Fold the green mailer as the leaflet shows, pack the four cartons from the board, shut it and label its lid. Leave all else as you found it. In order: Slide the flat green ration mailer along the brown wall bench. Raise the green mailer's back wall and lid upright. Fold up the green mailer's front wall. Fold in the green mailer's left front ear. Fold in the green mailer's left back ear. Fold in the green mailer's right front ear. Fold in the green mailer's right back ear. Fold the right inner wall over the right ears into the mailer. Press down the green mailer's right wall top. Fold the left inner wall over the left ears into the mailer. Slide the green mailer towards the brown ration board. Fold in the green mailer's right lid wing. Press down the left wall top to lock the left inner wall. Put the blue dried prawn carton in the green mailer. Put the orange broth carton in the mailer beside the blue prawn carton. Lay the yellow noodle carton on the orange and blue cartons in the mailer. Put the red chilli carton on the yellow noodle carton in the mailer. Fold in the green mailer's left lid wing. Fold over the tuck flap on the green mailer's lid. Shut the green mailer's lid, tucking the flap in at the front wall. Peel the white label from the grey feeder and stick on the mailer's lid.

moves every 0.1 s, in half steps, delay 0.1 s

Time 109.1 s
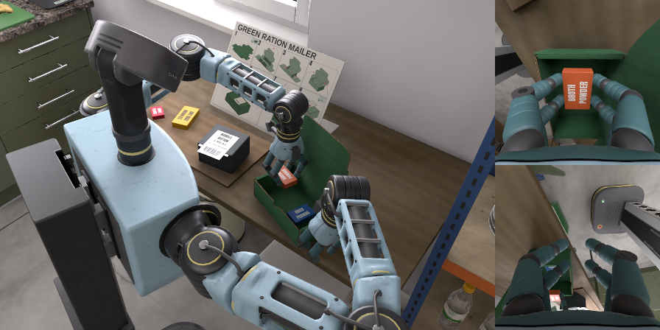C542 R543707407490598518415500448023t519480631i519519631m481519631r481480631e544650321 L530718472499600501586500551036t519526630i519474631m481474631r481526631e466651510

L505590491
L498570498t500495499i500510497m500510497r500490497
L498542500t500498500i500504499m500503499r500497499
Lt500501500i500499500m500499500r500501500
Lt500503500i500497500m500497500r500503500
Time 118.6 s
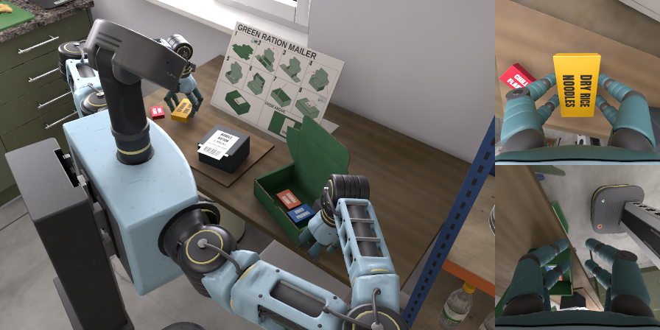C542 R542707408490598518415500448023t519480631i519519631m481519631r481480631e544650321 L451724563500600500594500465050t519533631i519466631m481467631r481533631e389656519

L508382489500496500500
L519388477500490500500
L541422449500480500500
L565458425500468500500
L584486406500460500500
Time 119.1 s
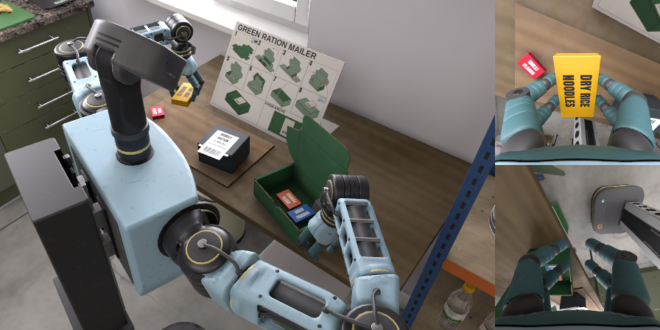C542 R542707408490598518415500448023t519480631i519519631m481519631r481480631e544650321 L455705558500600500596500472050t519533631i519466631m481467631r481533631e390655519

L593500394500456500500
L594506390498454500500
Re498500500 L594508390498454500500e565490524
L596508390498454500500
L596508390500454500500
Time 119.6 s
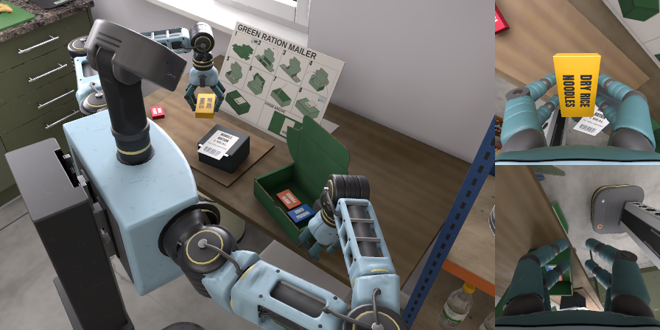C542 R542707408490598518415500448023t519480631i519519631m481519631r481480631e544650321 L474705538500600500600500503050t519533631i519466631m481467631r481533631e401653524

L596508390500454498500
L596508390500454498500
L594508390498454498500
L594508390498456498500
L594508388500462498500
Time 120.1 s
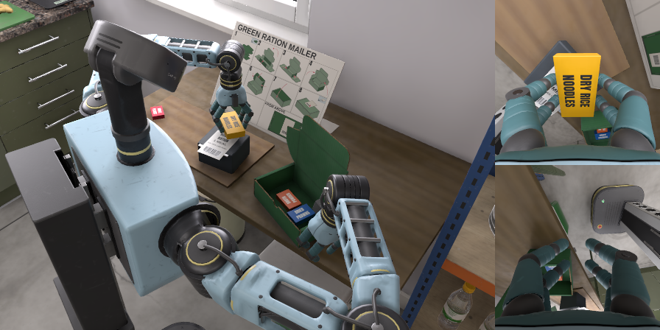C542 R542707408490598518415500448023t519480631i519519631m481519631r481480631e544650321 L495707516500600501594500535050t519533631i519466631m481467631r481533631e421652527

L591510386500470498500e619492485
L587512383500480498500e618494477
L583514382498488498500e618496467
L580516380
L578516380
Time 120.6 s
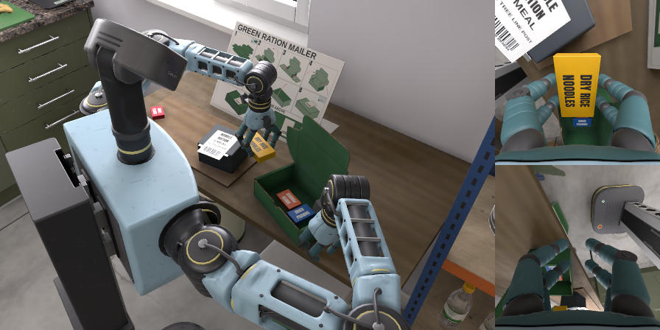C542 R542707408490598518415500448023t519480631i519519631m481519631r481480631e544650321 L513709493500600500586500551050t519533631i519466631m481467631r481533631e446651523

L578514380
L578516380500500498500
L576526389
L567538400
L550564429
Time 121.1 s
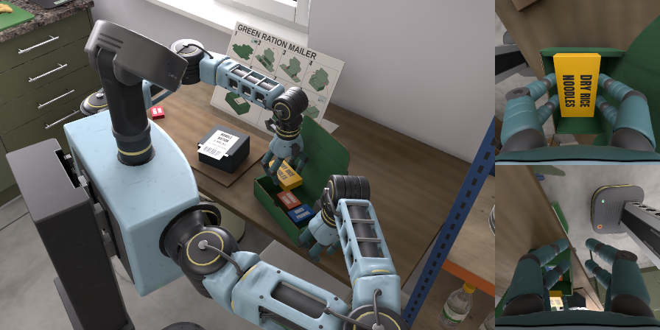C542 R542707407490598518415500448023t519480631i519519631m481519631r481480631e544650321 L530714470499600500586500551050t519533631i519466631m481467631r481533631e468653509

L530584459
L514582484
L505564495t500494499i500509499m500509499r500491499
L500538500t500498500i500503500m500503500r500497500
L498518500t500501500i500499500m500499500r500501500
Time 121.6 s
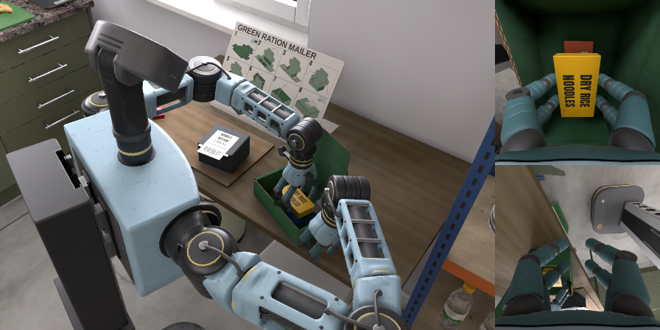C542 R542707408489598518415500448023t519480631i519519631m481519631r481480631e544650321 L536728463500600500586500551050t519533631i519466631m481467631r481533631e473660504

Lt500503500i500497500m500497500r500503500
Lt500505500i500495500m500495500r500505500
Lt500507500i500494500m500494500r500506500
Lt500505500i500496500m500496500
Li500498500r500502500
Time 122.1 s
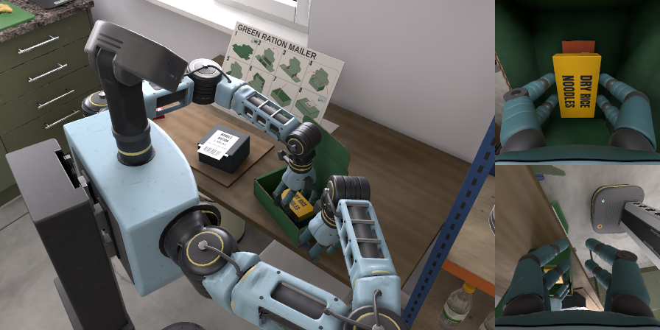C542 R542707407489598518415500448023t519480631i519519631m481519631r481480631e544650321 L536729463500600500586500551062t519539631i519461631m481461631r481539631e473661504

hold
hold
hold
hold
L496498503
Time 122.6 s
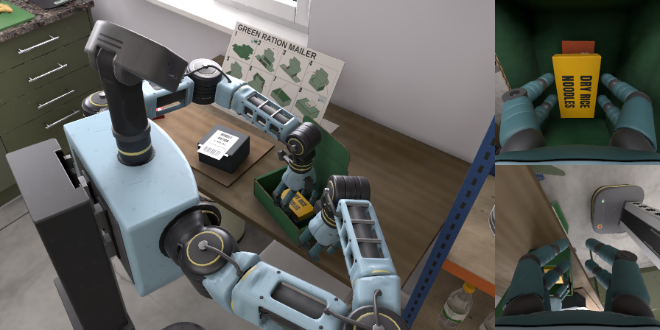C542 R542707407489598518415500448023t519480631i519519631m481519631r481480631e544650321 L536729463500600500586500551065t519540631i519460631m481460631r481540631e473661504

hold
hold
hold
L494454499
L488412502t500495500i500505500m500505500r500495500
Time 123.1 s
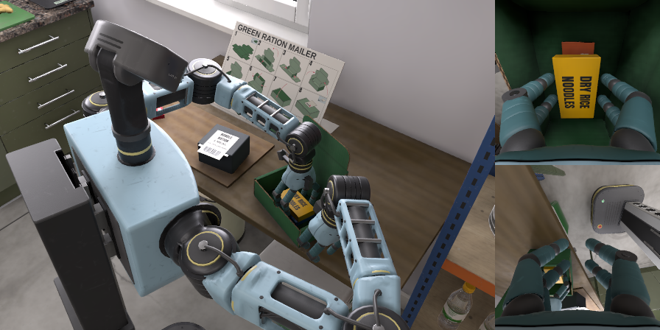C542 R542707407489598518415500448023t519480631i519519631m481519631r481480631e544650321 L536729463500600500586500551065t519540631i519460631m481460631r481540631e472660504

L469398521
L445416549t500495500i500505500
L430446580500502502500t500497500i500504500m500504500r500495500
L421472604t500494500i500510499m500510499r500490499e406478571
L419488616500504502500t500499500i500501500m500501500r500499500
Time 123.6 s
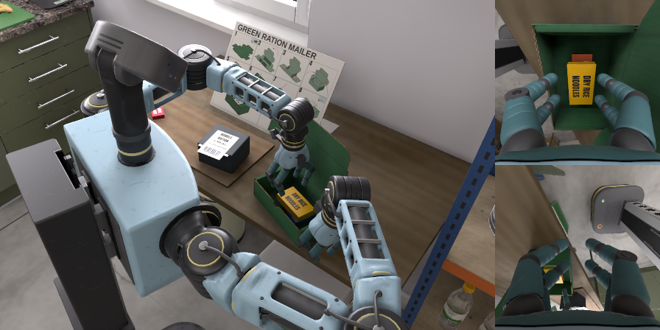C542 R542707407489598518415500448023t519480631i519519631m481519631r481480631e544650321 L528713471501600500586499551054t519535631i519465631m481465631r481534631e461653514

L418496620t500501500
L416498621500504502500
L415496619500504502500r500503500
L413488615500504502500
L410478609500504502500m500499500
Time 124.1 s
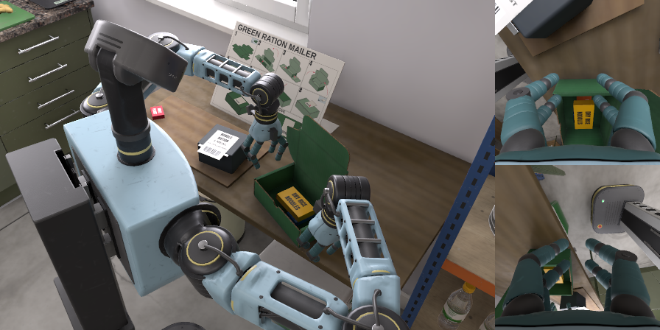C542 R542707408489598518415500448023t519480631i519519631m481519631r481480631e544650321 L511712495501600500587499549053t519535631i519466631m481466631r481534631e438652525

L405464602500506500500
L402454596500506500500
L397452591500508502500
L395456589500508502500
L393468590500508502500
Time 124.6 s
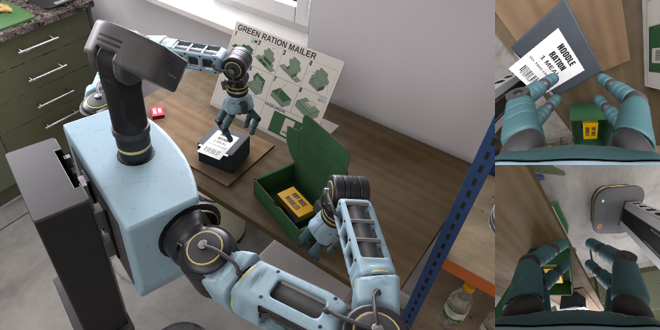C542 R542707408489598518415500448023t519480631i519519631m481519631r481480631e544650321 L492704515501600500589499545053t519535631i519466631m481466631r481535631e413652526

L393480592500508502500
L391492594502508502500
L389502594502508502500
L387506595502508502500
L387508595500508502500
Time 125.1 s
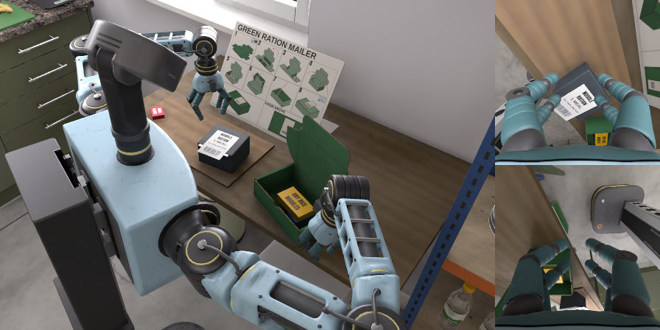C542 R542707408489598518415500448023t519480631i519519631m481519631r481480631e544650321 L470702533501600500592499540053t519535631i519466631m481466631r481535631e392654520

L387508595500508502500
L387508595500508502500
L387508595502508502500
Re502500502 L387508595502508502500e461512472
L387508593502508502500
